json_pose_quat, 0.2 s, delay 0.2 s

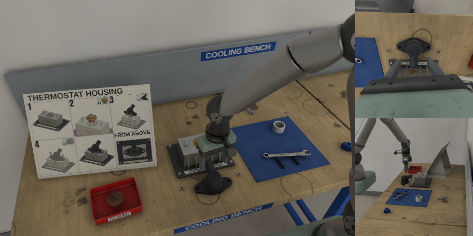R 390 218 956, 1 0 -100, -12 99 0, 72. Camera -142 477 1657, 73 -19 -66, -26 -96 -1
{"arm": {"position": [0.390, 0.218, 0.956], "rotation": [0.005, -0.061, 0.998, 0.000], "gripper": 0.072}}

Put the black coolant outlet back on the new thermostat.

{"arm": {"position": [0.373, 0.218, 0.947], "rotation": [0.005, -0.004, 1.000, 0.000], "gripper": 0.075}}
